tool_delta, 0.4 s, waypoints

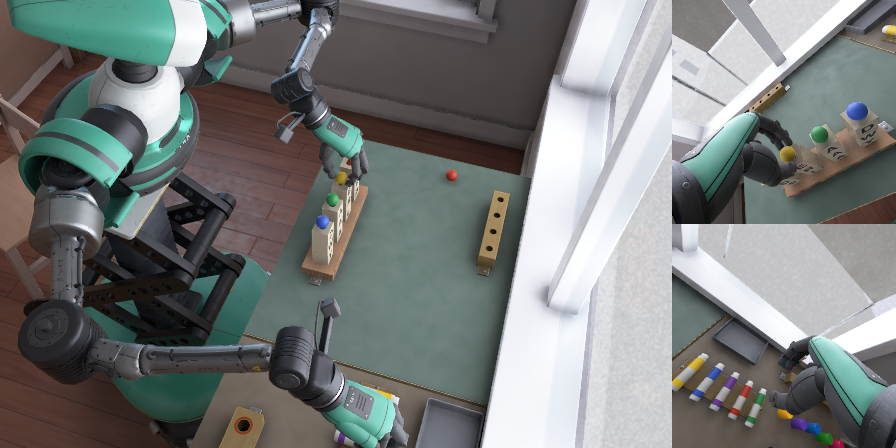R 55 965 390, 0 100 0, 95 0 -30, 41, tips 16 19 124, 24 75 125, 6 75 125, -10 41 66, -21 39 59. L 21 1011 947, 0 100 1, -95 0 31, 23, tips 15 -27 125, 24 -65 125, 6 -66 125, -10 -41 60, -22 -40 54. Base. Camera 1157, 1 78 63, 100 -1 0

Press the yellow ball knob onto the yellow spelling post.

R500500500500500500501t500500500i500500500r500500500l500500500 L501499481500500500491t500494500i499504500m500502501r500501507l501501506 B500500500
